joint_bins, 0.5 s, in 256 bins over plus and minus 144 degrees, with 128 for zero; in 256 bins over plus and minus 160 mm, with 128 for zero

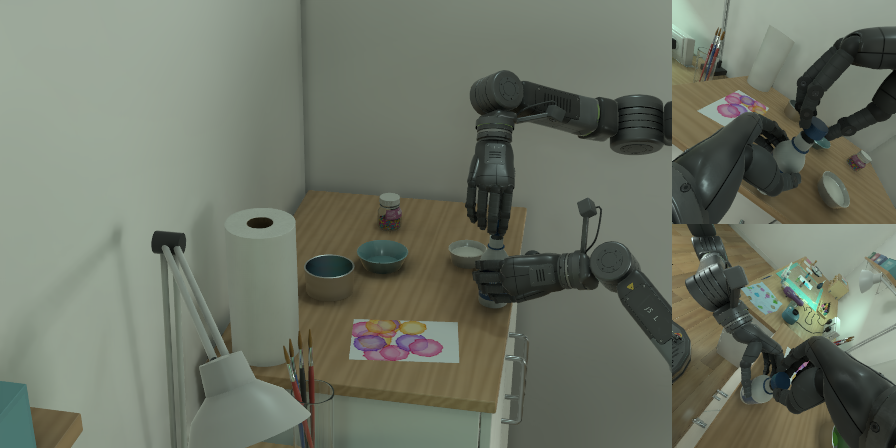R joints 80 9 -51 54 88 -90 -54, 565 -5 156, 0 0 -100, -9 100 0, 21, tips 12 27 124, 20 62 126, 3 63 125, -12 55 122, -28 57 109. L joints 28 13 -43 104 -18 -54 120, 571 -2 76, 60 -71 -38, -77 -64 -3, 42, tips 16 -13 124, 22 -70 126, 5 -71 125, -12 -69 122, -28 -65 109. Torso joints 296. Camera 462 1699 972, 20 -88 -44, -98 -22 -1

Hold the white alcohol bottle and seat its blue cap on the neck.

127 128 128 128 128 129 128 14 128 125 130 128 130 129 128 128 128 128 128 128 128 128 128 128 128 128 128 128 128 128 74 128 128 128 128 128 128 128 128 128 128 128 128 128 128 128 128
